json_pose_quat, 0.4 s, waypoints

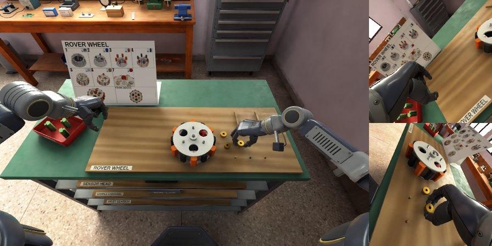R 472 -234 34, 0 1 -100, 43 90 0, 18, tips 15 30 124, 23 62 125, 6 64 125, -10 43 56, -22 42 51. L 474 295 174, 0 0 -100, -96 26 0, 23, tips 15 -20 125, 15 -73 126, 6 -44 74, -10 -40 66, -21 -39 60. Base. Head 0 52. Camera 108 0 639, 61 0 -79, 0 -100 0
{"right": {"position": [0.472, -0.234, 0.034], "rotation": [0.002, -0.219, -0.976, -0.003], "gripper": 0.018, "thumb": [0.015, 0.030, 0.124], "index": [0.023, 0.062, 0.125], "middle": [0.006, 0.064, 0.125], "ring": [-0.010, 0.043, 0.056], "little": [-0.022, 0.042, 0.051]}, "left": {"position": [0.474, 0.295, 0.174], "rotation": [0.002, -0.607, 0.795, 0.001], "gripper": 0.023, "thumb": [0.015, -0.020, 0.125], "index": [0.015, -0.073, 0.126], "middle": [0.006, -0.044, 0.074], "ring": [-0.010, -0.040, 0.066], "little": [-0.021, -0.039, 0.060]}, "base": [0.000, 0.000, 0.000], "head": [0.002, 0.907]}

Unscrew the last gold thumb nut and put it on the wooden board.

{"right": {"position": [0.472, -0.234, 0.032], "rotation": [0.003, -0.215, -0.977, -0.003], "gripper": 0.025, "thumb": [0.015, 0.026, 0.124], "index": [0.024, 0.066, 0.125], "middle": [0.006, 0.068, 0.125], "ring": [-0.010, 0.043, 0.055], "little": [-0.021, 0.041, 0.051]}, "left": {"index": [0.014, -0.073, 0.126], "middle": [0.006, -0.043, 0.074]}, "head": [0.018, 0.901]}
